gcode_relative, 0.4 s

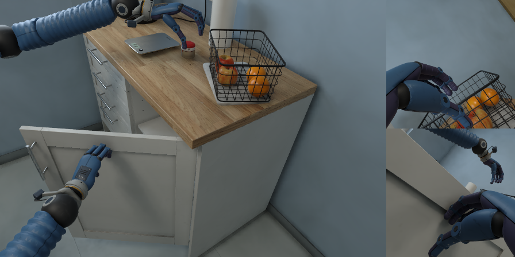R 485 474 244, -5 73 -68, 12 68 72, 56, tips 15 6 144, 23 77 142, 6 76 142, -10 77 138. L 725 792 582, 69 -3 -72, -71 -20 -68, 55, tips 15 -6 144, 23 -77 142, 6 -77 142, -11 -77 137. Camera 863 -65 940, -10 75 -66, 98 17 5

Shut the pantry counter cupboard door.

T1 G91 G1 X-6.1 Y71.8 Z-1.0 A1.2 B0.5 C-6.3 S56.1
T2 G91 G1 X-65.9 Y-49.2 Z-30.6 A1.3 B-1.0 C1.6 S55.3
